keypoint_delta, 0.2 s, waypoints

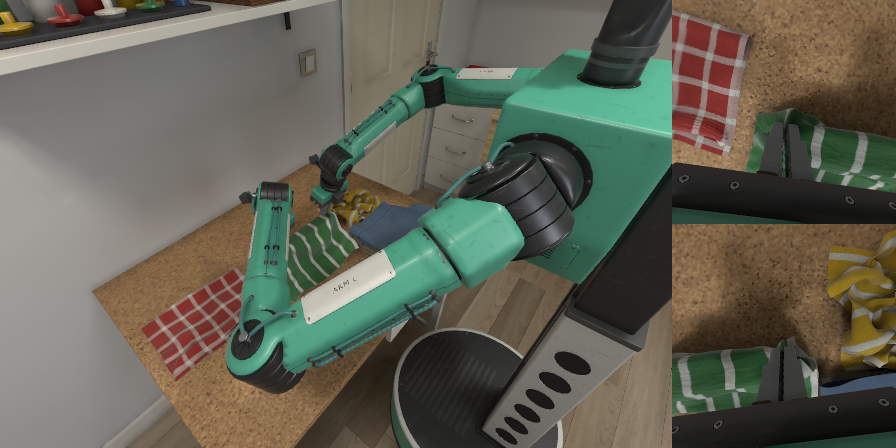R -66 649 802, -22 95 19, 67 1 74, 2. L -206 648 652, -21 96 20, 66 -1 75, 4. Base. Camera 1555, -3 66 75, 100 4 0

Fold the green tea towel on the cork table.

R483518516502499508496498501 L481517514498499504492499497 B500500500
